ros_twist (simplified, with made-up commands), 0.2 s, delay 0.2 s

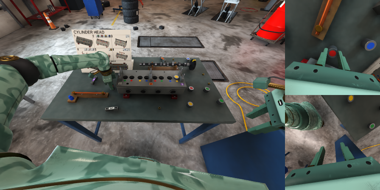R 302 -338 219, -1 0 -100, 94 -35 -1, 51. L 542 289 33, 0 0 -100, 92 38 0, 32. Base. Camera 133 11 531, 59 9 -80, 15 -99 0

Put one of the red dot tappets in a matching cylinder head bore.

right_twist: {linear: {x: 0.000, y: 0.000, z: 0.000}, angular: {x: 0.00, y: 0.00, z: 0.00}}
right_gripper: {position: 0.051}
left_twist: {linear: {x: 0.008, y: -0.040, z: 0.229}, angular: {x: 0.00, y: -0.01, z: -0.09}}
left_gripper: {position: 0.022}
cmd_vel: {linear: {x: 0.000, y: 0.000}, angular: {z: 0.00}}
